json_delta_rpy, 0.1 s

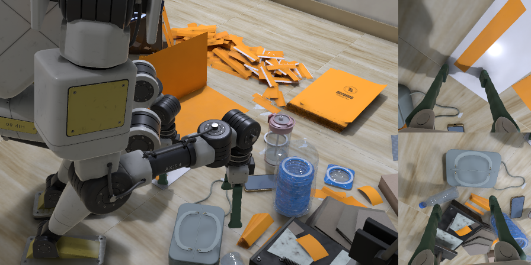R 459 -125 206, -1 0 -100, 0 100 0, 124. L 301 216 26, 0 1 -100, 23 97 1, 83. Camera 251 -1063 1177, 10 79 -61, 99 -9 3

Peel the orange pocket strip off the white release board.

{"left": {"position": {"x": 0.2, "y": 0.2, "z": -4.5}}}
